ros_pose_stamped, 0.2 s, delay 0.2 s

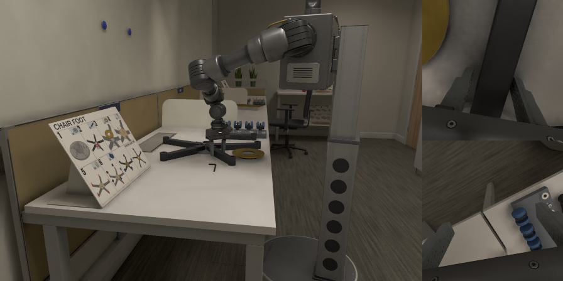R 259 -608 308, 0 0 -100, 0 100 0, 110. L 446 53 18, 0 0 -100, 64 76 0, 50. Base. Camera -135 1366 429, 41 -88 -24, -91 -43 0
right_pose: {position: {x: 0.2588, y: -0.6079, z: 0.3084}, orientation: {x: 0.000, y: -1.000, z: -0.001, w: 0.000}}
right_gripper: {position: 0.1100}
left_pose: {position: {x: 0.4458, y: 0.0533, z: 0.0179}, orientation: {x: -0.343, y: -0.939, z: -0.001, w: 0.001}}
left_gripper: {position: 0.0500}
base: {forward: 0.0000, left: 0.0000, turn_left: 0.000}

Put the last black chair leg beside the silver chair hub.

right_pose: {position: {x: 0.2586, y: -0.6077, z: 0.3087}, orientation: {x: -0.001, y: -1.000, z: 0.000, w: 0.000}}
left_pose: {position: {x: 0.4454, y: 0.0657, z: 0.0703}, orientation: {x: -0.351, y: -0.936, z: -0.001, w: 0.000}}
